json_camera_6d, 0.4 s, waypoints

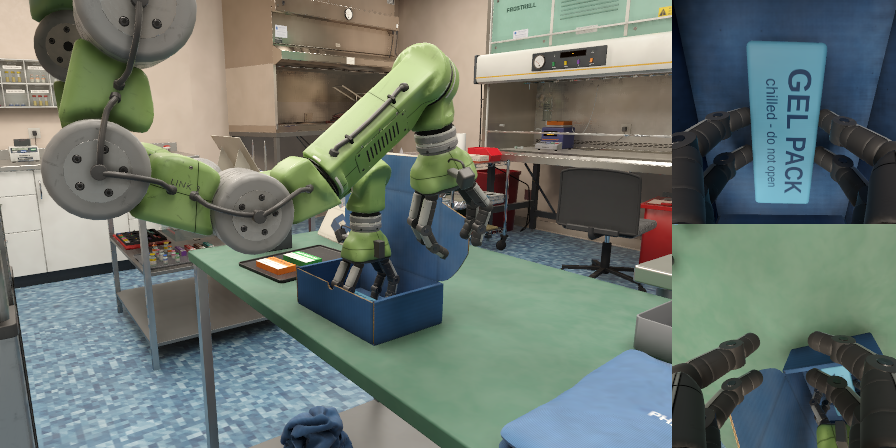R 184 25 801, 24 90 36, -93 32 -16, 39, tips 18 -27 147, 18 28 146, -18 27 147, -18 -28 147. L 58 155 1000, 1 98 21, 82 -13 55, 50, tips 19 33 146, 18 -33 146, -18 -33 146, -18 33 146. Base. Camera 383, -1 -98 -21
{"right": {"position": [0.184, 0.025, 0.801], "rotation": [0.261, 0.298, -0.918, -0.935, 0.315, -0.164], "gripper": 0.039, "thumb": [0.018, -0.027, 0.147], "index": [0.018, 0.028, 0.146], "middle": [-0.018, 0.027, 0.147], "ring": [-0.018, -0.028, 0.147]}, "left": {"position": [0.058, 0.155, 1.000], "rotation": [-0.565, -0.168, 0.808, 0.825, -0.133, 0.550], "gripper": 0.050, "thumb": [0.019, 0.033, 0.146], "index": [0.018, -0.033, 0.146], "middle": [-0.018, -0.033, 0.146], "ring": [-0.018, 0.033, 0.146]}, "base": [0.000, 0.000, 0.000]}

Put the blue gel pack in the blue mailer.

{"right": {"position": [0.184, 0.025, 0.801], "rotation": [0.261, 0.297, -0.918, -0.935, 0.316, -0.164], "gripper": 0.040, "thumb": [0.018, -0.028, 0.147], "index": [0.018, 0.028, 0.147], "middle": [-0.018, 0.028, 0.147], "ring": [-0.018, -0.028, 0.147]}, "left": {"position": [0.058, 0.156, 1.000], "rotation": [-0.565, -0.168, 0.807, 0.825, -0.133, 0.550], "gripper": 0.059, "thumb": [0.019, 0.039, 0.146], "index": [0.018, -0.039, 0.146], "middle": [-0.018, -0.039, 0.146], "ring": [-0.018, 0.039, 0.146]}, "base": [0.000, 0.000, 0.000]}
